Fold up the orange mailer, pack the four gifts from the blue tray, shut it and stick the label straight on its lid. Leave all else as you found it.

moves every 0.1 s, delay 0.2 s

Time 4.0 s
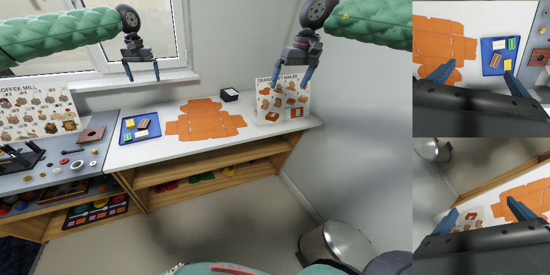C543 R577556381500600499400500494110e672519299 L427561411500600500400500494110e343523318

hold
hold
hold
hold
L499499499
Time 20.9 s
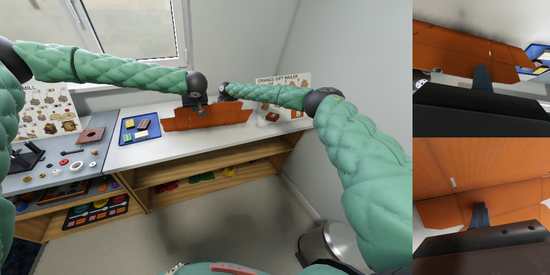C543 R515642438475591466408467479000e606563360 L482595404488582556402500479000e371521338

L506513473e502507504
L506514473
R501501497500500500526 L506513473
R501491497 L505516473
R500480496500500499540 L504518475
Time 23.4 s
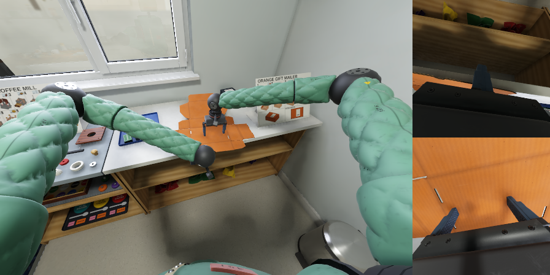C543 R510642409500600500402500479110e617546355 L490651366488582556402500479000e383555350

hold
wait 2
L501498500
hold
hold
L499499499
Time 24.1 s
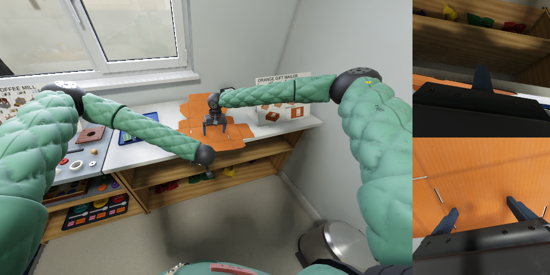C543 R510642409500600500402500479110e617545355 L490650367488582556402500479000e383554350

hold
L498496501500501500500
L495491506500503500500
L494486507500504498500
L496482504501504496500
L499477503501505494500e481488490
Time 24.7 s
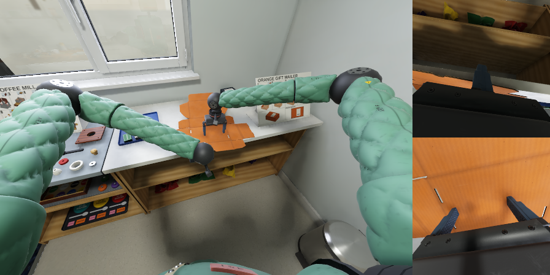C543 R510642409500600500402500479110e617545355 L489648368490582556402500482000e381553349

L500475505500506492500e476486487
L500473511499507489500
L499473516499507488500
L496472521497507487500
L492477523495507487500e465492475
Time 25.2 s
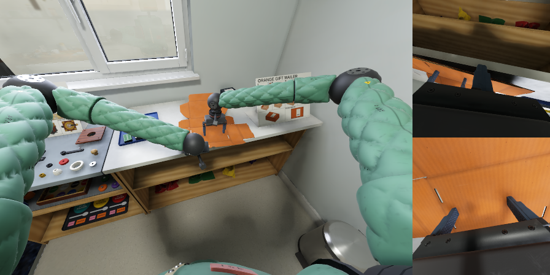C543 R510642410500600500402500480110e617546355 L489638371507583556401514492000e370547343

L490482525493506488500
L491487527493504489500
L492493529492503489500
L493500531492503490500e490504492
L494507529492503492500e497503498
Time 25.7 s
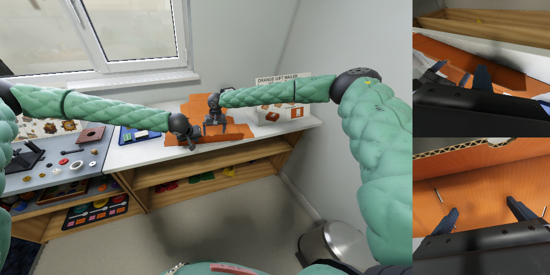C543 R511642410500600501402500480110e618546355 L485629383530584545406534499000e354543331

L495512526492502494500
L497512519493500497500
L498508510
L500498498500499501500
L502489484503498505500
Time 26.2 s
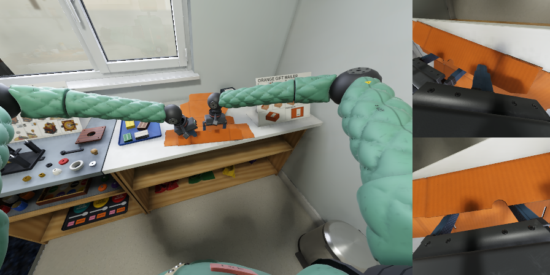C543 R511642410500600501402500480110e618545355 L483632395540586532410544497000e351544329

L503486472504498507500e506488503
L504491465504498508500e506489504
L502499465504497509500e508494506
L498506467506496510500e510500508
L491512474505497509500
